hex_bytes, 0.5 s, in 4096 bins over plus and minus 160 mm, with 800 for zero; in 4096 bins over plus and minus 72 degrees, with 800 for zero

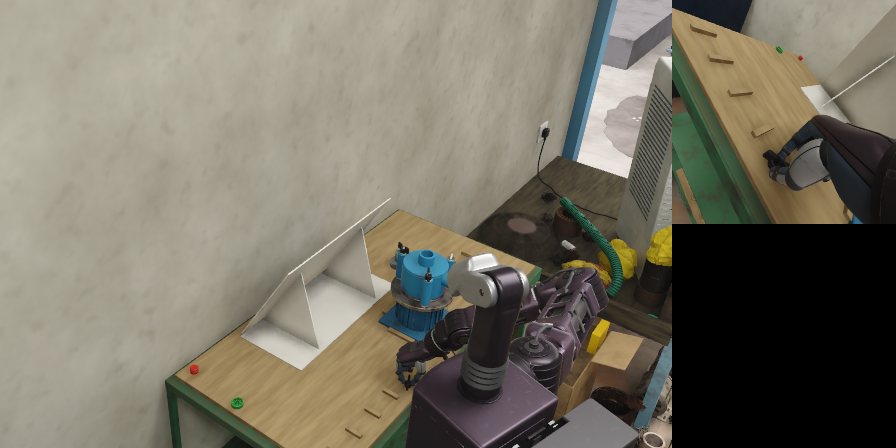R 222 1209 1215, 1 100 -1, -97 1 25, 3, tips 12 27 104, 13 49 105, 6 37 55, -8 33 50, -18 33 45. Base. Camera 1238, 2 54 84, 100 -5 0

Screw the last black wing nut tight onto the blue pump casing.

6237A436D7FD8038AFFFF80C7FE7F580080080080180E7EF80280A7E87FC80E7E9800800800
